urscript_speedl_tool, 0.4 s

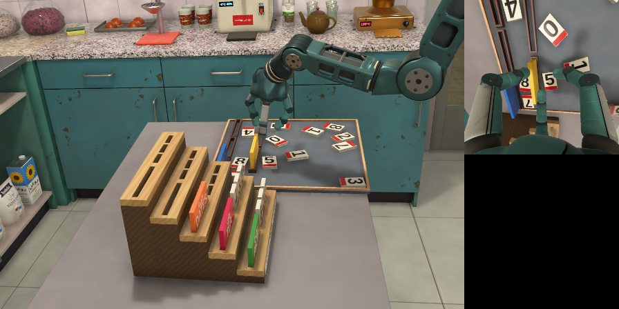R 53 546 1206, -11 98 16, 72 19 -66, 46, tips 0 -32 153, 27 15 152, -27 15 153. Base. Camera 644, -3 46 89, 100 6 0

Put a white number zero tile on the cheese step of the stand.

speedl(in_tool([0.181, -0.111, 0.127, 0.11, 0.00, 0.45]), a=5)
rq_move(176)
set_thumb([0.000, 0.000, 0.000])
set_index([0.000, 0.000, 0.000])
set_middle([0.000, 0.000, 0.000])
set_base([0.000, 0.000, 0.000])
